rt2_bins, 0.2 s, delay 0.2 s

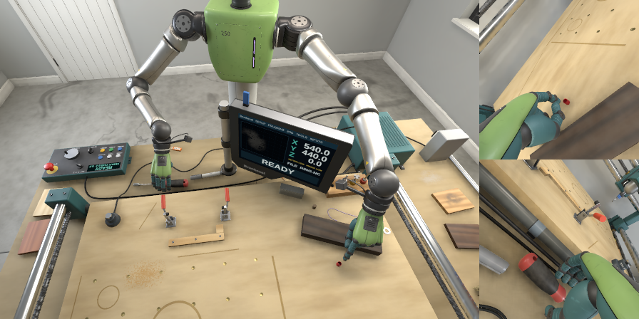R 573 -225 22, 9 -12 -99, 96 28 5, 46, tips 15 16 124, 21 77 125, 4 77 125, -12 78 122, -27 80 110. L 741 463 119, -8 3 -100, -99 14 8, 0, tips 33 -78 95, 29 -109 121, 6 -40 64, -10 -38 59, -22 -37 54. Camera 1066 164 884, -60 -10 -79, -16 99 -1

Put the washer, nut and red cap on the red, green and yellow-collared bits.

0 128 128 128 128 128 128 132 128 128 128 128 128 128 128 128 128 128 128 128 128 128 128 125 131 133 128 128 128 255 128 128 128 128 128 128 128 128 128 128 128 128 128 128 128
